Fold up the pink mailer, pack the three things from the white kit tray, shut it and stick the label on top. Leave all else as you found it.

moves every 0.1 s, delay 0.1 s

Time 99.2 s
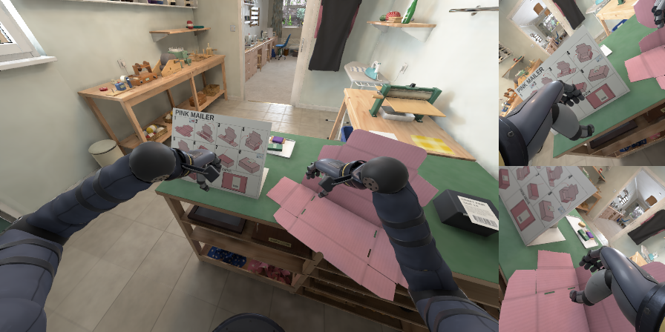C542 R554601340496599517476483595056t515512625i521582625m504583626r487583622l472585609e604613266 L472591339506598517470518406056t515489624i521418626m504417625r488417622l473415609e393584294 E502542

B492499581
B492499583
B492499585
B492499585
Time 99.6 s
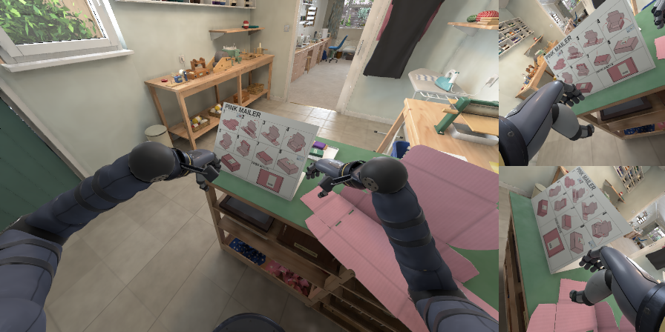C542 R554601340496599517476483595056t515512625i521582625m504583626r487583622l472585609e604613266 L471591339506598517470518406056t515489624i521418626m504417625r488417622l473415609e393584295 E502542

B492499584
B492499583
B492499581
B492499577
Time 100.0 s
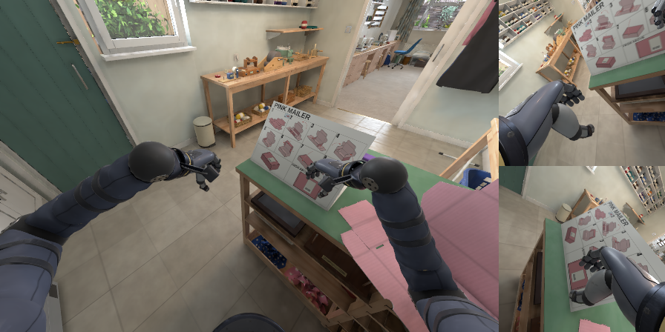C542 R554601340496599517476483595056t515512625i521582625m504583626r487583622l472585609e604613266 L471591339506598517470518406056t515489624i521418626m504417625r488417622l473415609e393584294 E502542

B493499573
B493499569
B494500565
B494500558
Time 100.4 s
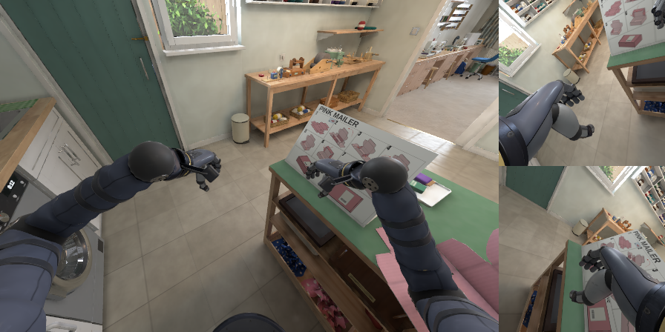C542 R554601340497599517476483595056t515512625i521582625m504583626r487583622l472585609e604613266 L471591339506598517470518406056t515489624i521418626m504417625r488417622l473415609e392584294 E502542

L501500500 B495500552
B496500545
R501500500 B497500538
R501500500 B497500530
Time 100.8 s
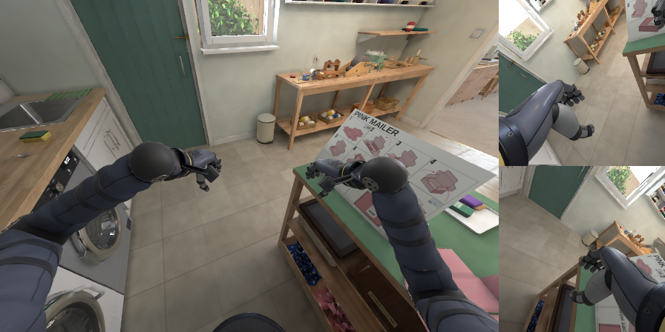C542 R554601340497599517476483595056t515512625i521582625m504583626r487583622l472585609e603613267 L472591339506598517470518406056t515489624i521418626m504417625r488417622l473415609e392584293 E502542

L501500500 B498500522
R501500499 B499500514
R502500499 L502500500 B498500506
L501500501 B491500501
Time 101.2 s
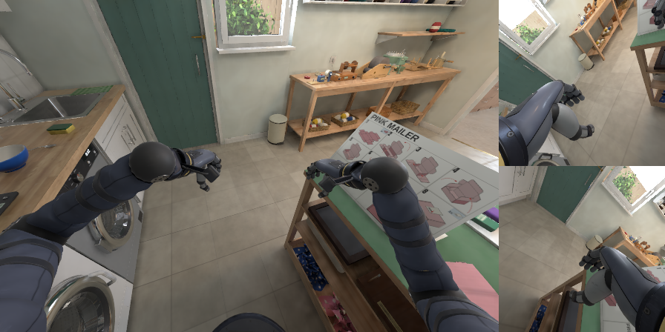C542 R554601340497599517476483595056t515512625i521582625m504583626r487583622l472585609e603613268 L472591339506598517470518406056t515489624i521418626m504417625r488417622l473415609e391584291 E502542

B478500499
B463500499
B451500498
B444500498
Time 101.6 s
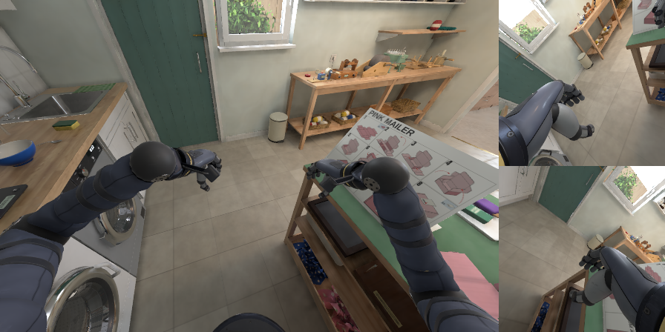C542 R555601340496599516476483596056t515512625i521582625m504583626r487583622l472585609e603613270 L472592339506598516470517406056t515489624i521418626m504417625r488417622l473415609e391584293 E502542

B444500498
B449500499
B458500499
B472500499
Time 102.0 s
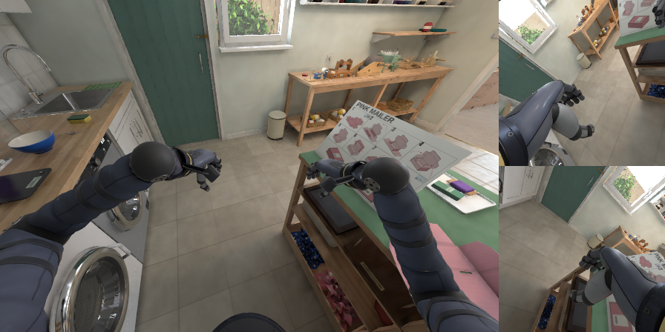C542 R554600340496598517476483595056t515512625i521582625m504583626r487583622l472585609e603613271 L472591339506598517470518406056t515489624i521418626m504417625r488417622l473415609e391584294 E502542

B488500499
B498500496
B501500490
R500501502 B500500482
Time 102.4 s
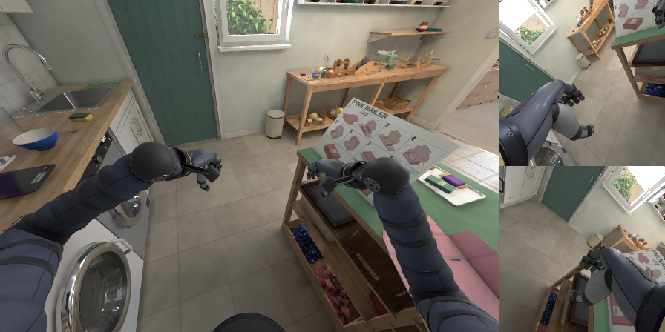C542 R555601340497599517476483596056t515512625i521582625m504583626r487583622l472585609e603613267 L472592339506598517470518406056t515489624i521418626m504417625r488417622l473415609e391584290 E502542

B500500474
R501498497 L502498497 B500500465
B500500458
B500500451
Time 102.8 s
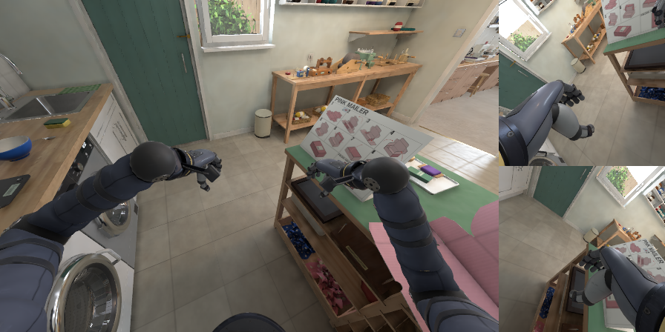C542 R555600340497598517476483595056t515512625i521582625m504583626r487583622l472585609e602613270 L472591339506598517470518406056t515489624i521418626m504417625r488417622l473415609e390584290 E502542

R501501500 B500500445
B500500438
L501499499 B500500433
R501500500 L501500500 B500500428
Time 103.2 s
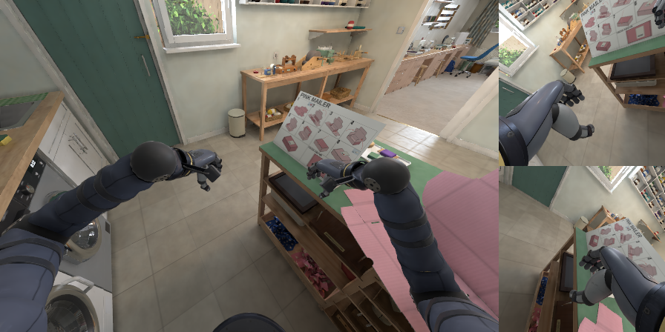C542 R555601340496599517476483595056t515512625i521582625m504583626r487583622l472585609e602613270 L472591339506598517470518406056t515489624i521418626m504417625r488417622l473415609e389584289 E502542

B500500425
R501500500500501500500 B500500421
B500500418
B500500416
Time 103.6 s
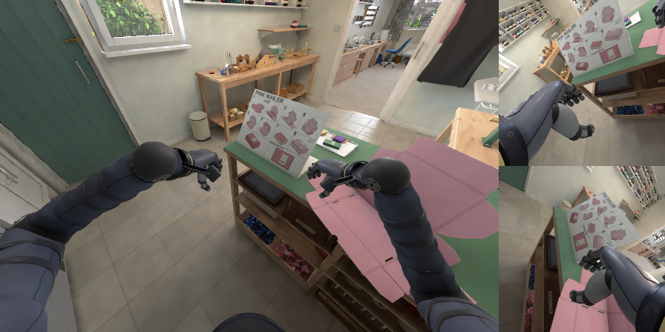C542 R555601340497599517477483596056t515512625i521582625m504583626r487583622l472585609e603613268 L472591339506598517470518406056t515489624i521418626m504417625r488417622l473415609e391584291 E502542

B500500415
B500500415
B500500415
B500500416
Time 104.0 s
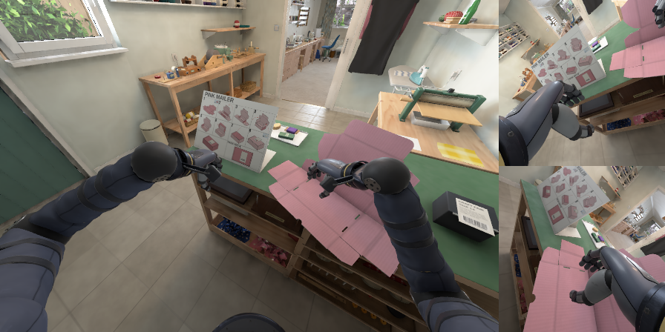C542 R555601340497599517477483596056t515512625i521582625m504583626r487583622l472585609e601613271 L472591339506598517470518406056t515489624i521418626m504417625r488417622l473415609e389584288 E502542

B500500418
B500500421
B500500425
B500500429
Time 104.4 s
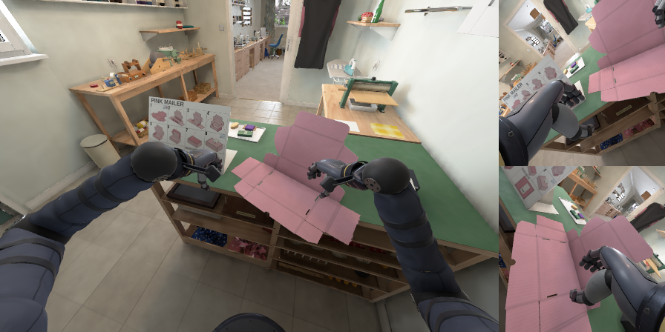C542 R555601340496599517477483596056t515512625i521582625m504583626r487583622l472585609e601613270 L472591339506598517470518406056t515489624i521418626m504417625r488417622l473415609e389584288 E502542

B500500433
B500500439
B500500445
R499500500 B500500452
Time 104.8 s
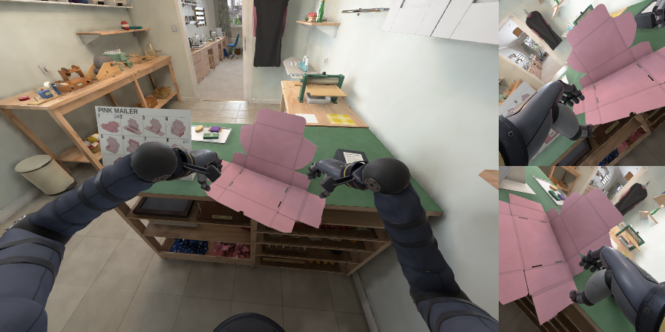C542 R555601340496599517477483596056t515512625i521582625m504583626r487583622l472585609e602613270 L472591339506598517470518406056t515489624i521418626m504417625r488417622l473415609e389584289 E502542

B500500458
L499500500 B500500466
R499499500 B500500473
B500500481
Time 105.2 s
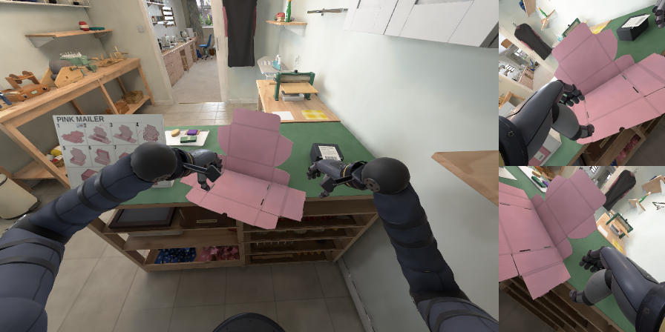C542 R555601340496598517477483596056t515512625i521582625m504583626r487583622l472585609e602613269 L472591339506598517470518406056t515489624i521418626m504417625r488417622l473415609e390584290 E502542

R499500500500499500500 B500500489
R499500500 L498500500
R499500500
hold
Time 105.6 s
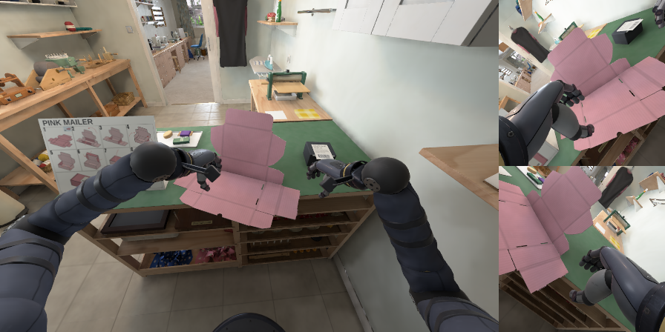C542 R555601340496598517476483595056t515512625i521582625m504583626r487583622l472585609e603613268 L472591339506598517470518406056t515489624i521418626m504417625r488417622l473415609e391584291 E502542

hold
hold
R487504496503500501500i500499500m500499500r500499500l500499500 L482506509500503500500
R473508491506499502500i500500499r500498500l500498500 L464512519499506501500
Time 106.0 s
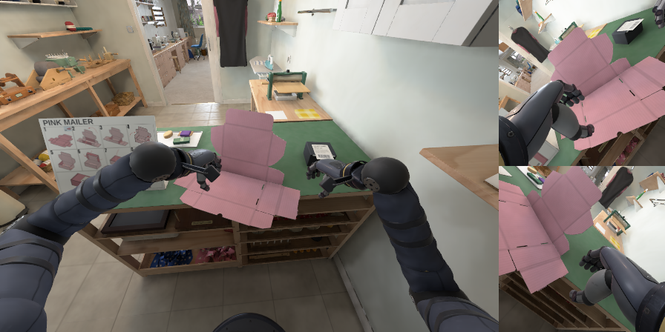C542 R554601340496598517476482595056t515512625i521582625m504583626r487583622l472585609e602613268 L471592339506598517469518407056t515489624i521418626m504417625r488417622l473415609e390584291 E502542

R466510489508499502500t500505500i500498500m500498500 L456516525499506501500
R467510490508499502500t500502500i500498500r500498500 L459516527498505501500
R472512491507499502500t500505499i500497500 L465517530498504501500
R476513492506499502500t500499500i500499500m500499500l500499500 L470517532497503501500
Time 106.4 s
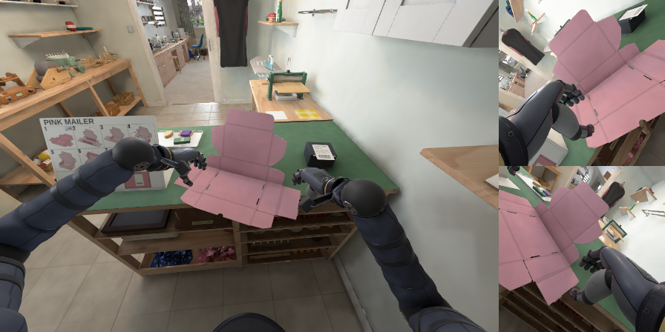C542 R541605336493596528475471592051t515514625i521580625m504581626r488581622l472583609e598619264 L454598351506599514461515409056t515489624i521418626m504417625r487417622l473415609e381582280 E502542

R478513493505499502500t500499500 L473518532496502502500
R481514494504499501500 L475518532496501502500
R485514495503499501500m500499500 L478519533496501502500
R490515497502500501500i500499500 L481519534496501502500
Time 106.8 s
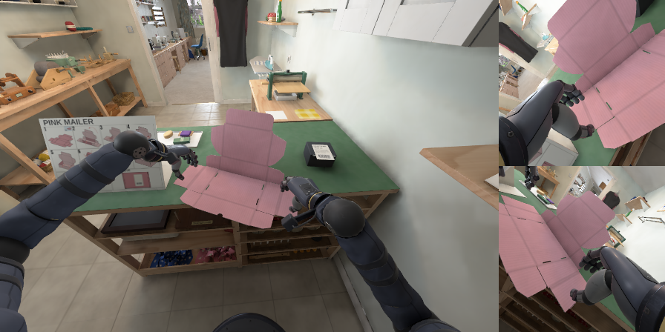C542 R532611334491593534475464590051t515514624i521580625m504580626r488580622l472582609e593624257 L443606364504600507458508410056t515489624i521418626m504417625r487417622l473415609e380582279 E502542

R495516499501500501500 L484518536495500503500
R499516499 L487519537495498503500
R500516500 L494520539494497503500
R500517500 L500521541492495504500
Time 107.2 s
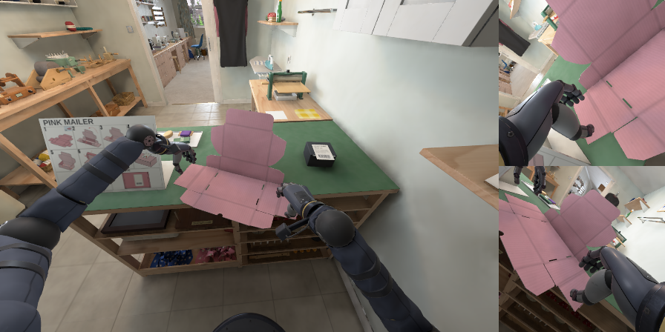C542 R529618333490593536475463589050t515514624i521579625m504579626r488580622l472582609e592627250 L436616381500600498459498409056t515489624i521418626m504417625r487417622l473415609e390584291 E502542

R500518500 L505521543491494504500
R501518500 L508519542491493505500
R501512500 L507512527495495504500
R501504500501500500500 L504503510499498502500
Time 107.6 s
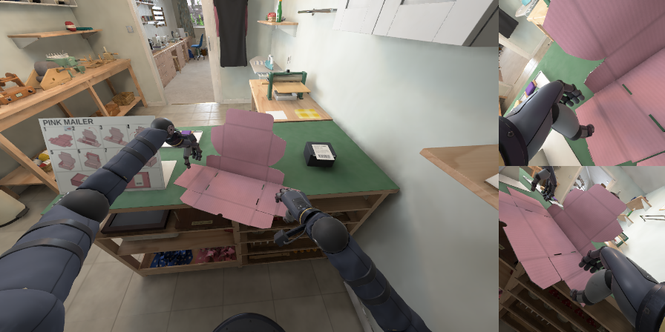C542 R529625333490593535475463589050t515514624i521579625m504579626r488580622l472582609e592627246 L438623396496599485467485407056t515489624i521418626m504417625r487417622l473415609e405581304 E502542

hold
hold
hold
R500500500 L500501501
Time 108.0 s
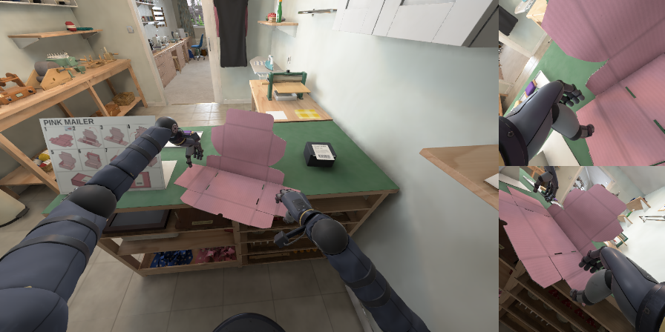C542 R530625333490593536475462589050t515514624i521579625m504579626r488580622l472582609e593627245 L438623397495599485467485407056t515489624i521418626m504417625r487417622l473415609e409580306 E502542

R500504501 L502506502
R499514502 L503518503
R498519503 L502524503
R499515504 L501519501
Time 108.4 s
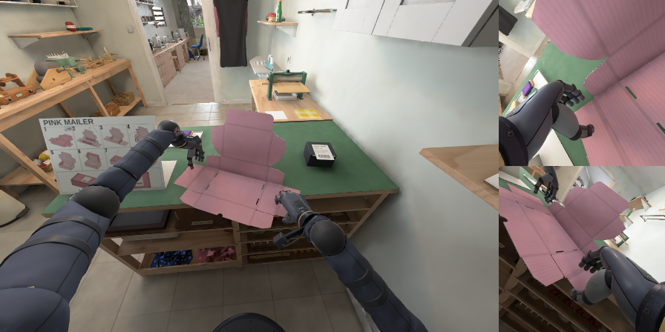C542 R529629334490593536475462589050t515514624i521579625m504579626r488580622l472582609e592628244 L439628398495599485468485407056t515489624i521418626m504417625r487417622l473415609e410581307 E502542

R501508503 L500510500
R501503501 L500504499
hold
Li501499500
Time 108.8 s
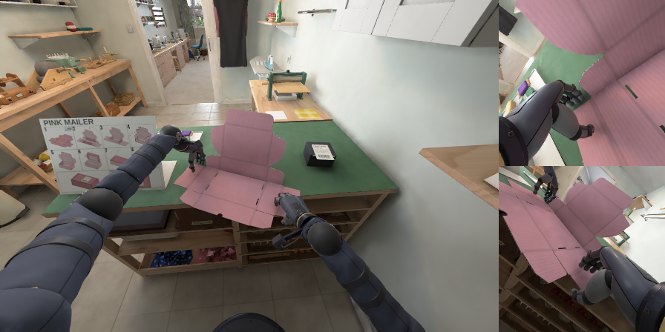C542 R529632335490593536475462589050t515514624i521579625m504579626r488580622l472582609e592628242 L439631398495599486468486407056t515489624i520418625m504417625r487417622l473415609e411583307 E502542

hold
R503500504500499500500 L498503495499499500500
R509500512500495500500 L495503486499495500500e484504491
R515500519500491500500 L494503479498491501500e477504485
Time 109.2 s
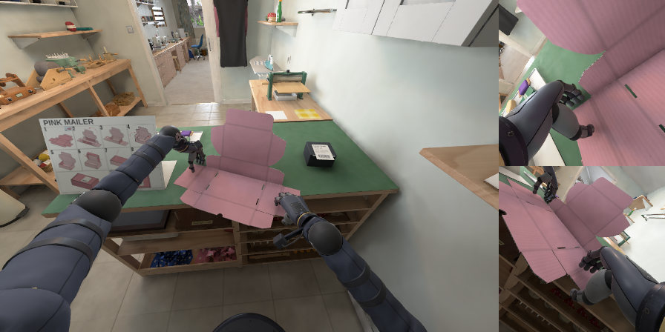C542 R530632336489593536473462589050t515514624i521579625m504579626r488580622l472582609e593628242 L438631397496599487469486406057t515489624i521416625m504418625r487417622l473415609e411584306 E502542

R517500522500489500500 L493503476498489501500
R516499522500489500500 L494504475499489500500i500502500
R516499522500488500500 L495504474499488500500i500503500
R515499522500487500500 L496503473498487500500
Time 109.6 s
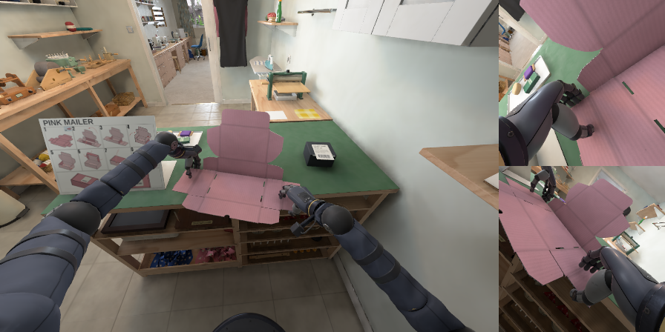C542 R536632345484593534460463583050t515514624i521579625m504579626r487580622l472582609e604620249 L436631388498599487484486402057t515489624i522416625m504417625r487417622l473415609e401586299 E502542

R515499523500487500500 L497503472498487500500i499504500m500501500
R514498524500487500500 L499503472498487500500
R513498523500487501500 L500503472498486500500
R511497523500487501500 L502503472498486501500
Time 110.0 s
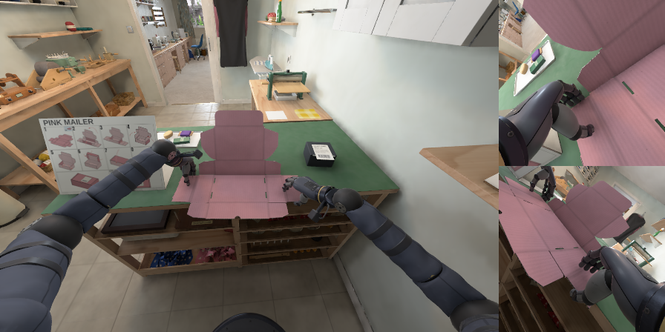C542 R542631355478593530444463574050t515514624i521579625m504579626r487580622l472582609e613609258 L436631376501599486503486401056t515489624i521418625m504418625r487417622l473415609e394588292 E502542

R510497524500487500500 L503503472498487501500
R507497520500490500500 L503503477498489500500
R503498510500495501500 L501503487
Rt495504500
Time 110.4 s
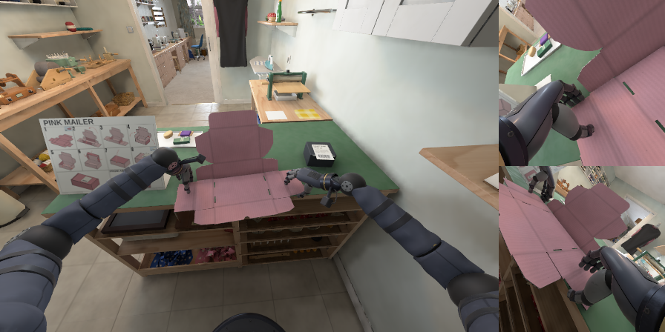C542 R546630363473593526433463564054t521510625i521579625m504579626r487580622l472582609e615601268 L437631367503599486520486403056t515489624i521418625m504418625r487417622l473415609e390590287 E502542

Rt492506500
Rt491507499
R501498499t490508499 L500494500
R502491494t489508499 L499476503
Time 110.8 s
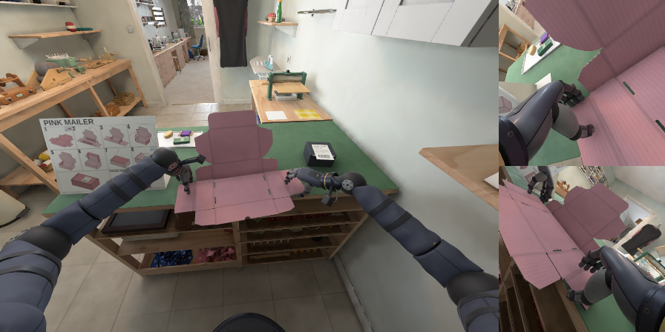C542 R546630363472593525433462564054t521510625i521579625m504579626r487580622l472582609e615601268 L437631367503599486520485403055t515489624i521418625m504418625r487417622l473415609e390590287 E502542

R502485492t490507499i500501500m500501500 L502465501501500500500t500499500m500501500r500501500l500501500
R501484494t497503500 L508473490505502501500i500499500
R500484498t503496500i500502500m500502500r500502500l500502500 L513486478509505502500t500498500i500501500r500503500l500502500
R500484500t504495501i500502500 L518492468513507503500t500493500i500504500m500502500r500502500e483500480
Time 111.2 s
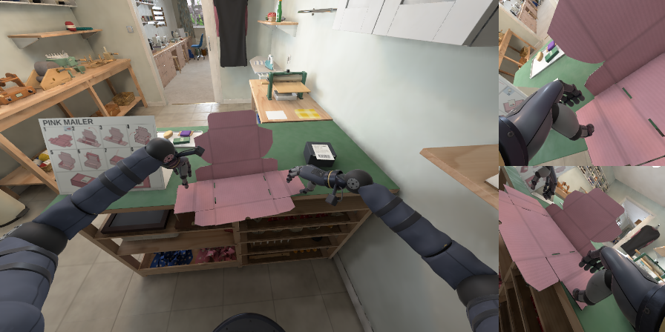C542 R547624361473593526433462564048t511517624i521580625m504580626r487580622l472582609e617599266 L439620364502599490518490402054t515488624i521419625m504419625r488418622l473416609e389587287 E502542

R499487501t504494500i500503500m500503500r500503500l500503500 L522494461516509502500t500499500i500501500m500501500r500504500l499503500e482500476
R499489502 L525496458517510502500t500495500i500503500m500502500e484503475
R499492502t501497500i500503500m500503500r500503500l500503500 L525498458516510501500t500499500i500502500m500502500l500501500e488505477
R499495503t500498500 L525500461514510499500t500497500i500502500m500501500r500502500l500502500e491506479
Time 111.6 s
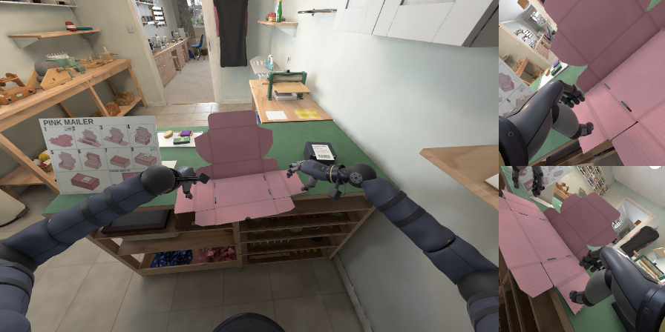C542 R547619361473593526433462564057t515511624i521583625m504583626r487583622l472585609e618598268 L448618349498599514505514401048t515484624i521422625m504420625r488422622l472419609e382588278 E502542

R499497504500499499500t500497500i500503500m500503500r500503500l501503500 L526500465512510498500t500493500i500504500m500502500r500502500l500503500e494508483
R497498504499498498500 L529500469511510497500t499500500i501500500m500501500r500502500e499510488
R496500504498497497500t500497500i500503500m500503500r500503500l500502500 L532501473510510497500t500496500i500503500m500502500r500502500l500503500
R496500504497496496500r500502500l500501500 L536502477509511497500t500501500i500501500m500502500r500502500
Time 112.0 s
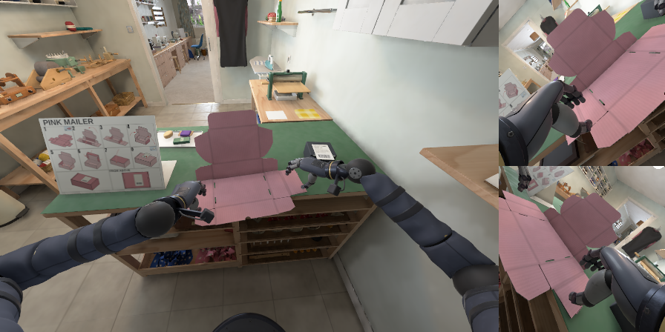C542 R546617363474593524431464563063t515508624i521586625m504586626r487586622l473589609e617597270 L460617335505595532491532406042t515480624i521425625m504422625r488424622l472422609e379591271 E502542

R496500505497495495500t500497500i500503500m500503500r500503500l500502499 L541502480508511498500t500498500m500501500r500502500l500502500
R495500506496493494500 L545502483508511498500t500494499i500503500m500502500
R495500506495492493500t500497500i500503500m500503500r500502500l500502499 L549501486508511498500t500501500i501500500m500501500r500502500l500502500e528526510
R494500506495491492500l500501500 L552502488508512497500t500497500i500502500m500502500l500501500e531524512
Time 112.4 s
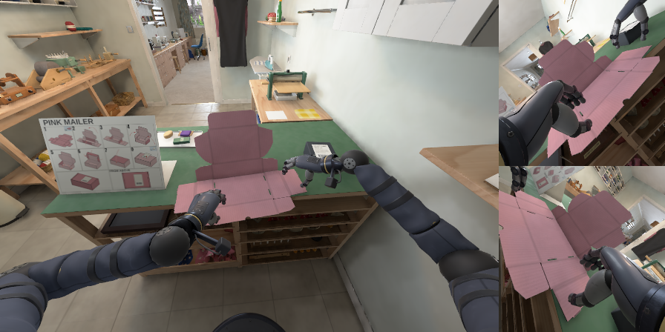C542 R544618365479596517423473558068t515505624i521589625m504589626r487589622l473591608e614595277 L479618327514590542478544413036t515477624i521427625m504424625r488426622l472424609e386601271 E502542

R493500506494491491500t500497500i500502500m500502500r500502500 L554502491508512497500t500502500m500502500l500501500e534524513
R493500507494490490500t500498500l500501500 L554503493507511498500t500498500m500501500e537522513
R493500507494490490500t500498500i500502500m500502500r500503500l500502499 L555502496507511498500t500494499i500504500m500502500r500501500l500501500e538518514
R492501506493490490500 L555503497506512499500t500500501i500501500m499500500e537514514
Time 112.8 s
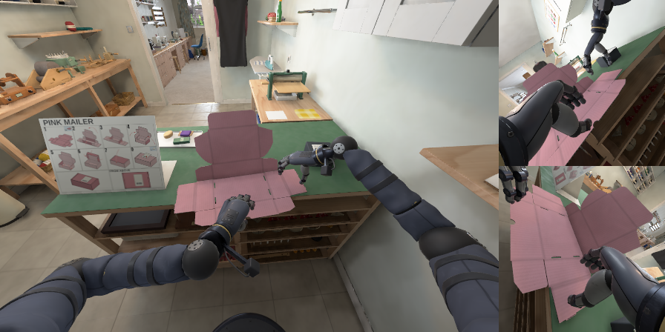C542 R542618367491599507413489548073t515503624i521591625m504591626r487591622l472592608e607591287 L502619324524584549466554423035t515477624i521428625m504426625r488427622l472425609e401612277 E502542

R493500505494491492500 L545503498505510499500t500496500i500503500m500502500e530510511
L523501499t500504501i500498500m500502500
L505500500
Li500498500
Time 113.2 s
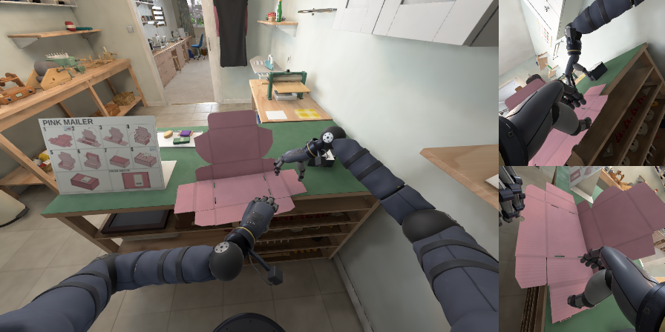C542 R540618368500600500408500539075t515502624i521592625m504592625r487593622l473591609e601587294 L517619323530581551458559431031t515475624i521430625m504428625r488428622l472426609e414616281 E502542

L499500500
hold
hold
R501501500 L500500500
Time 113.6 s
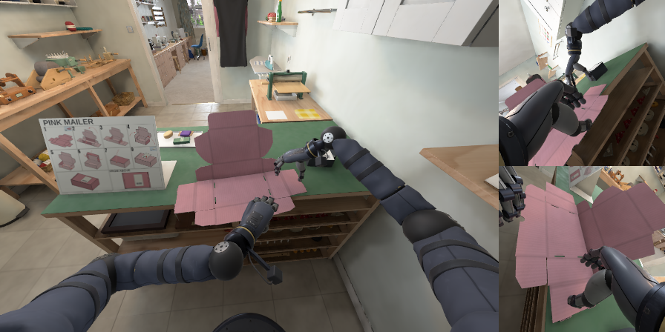C542 R540618368500600500408500540075t515502624i521592625m504592625r487593622l473591609e601587294 L517619323530581550458559431034t515477625i521429625m504429625r488428622l472426609e413616281 E502542

L501500500
hold
hold
hold
B500500504
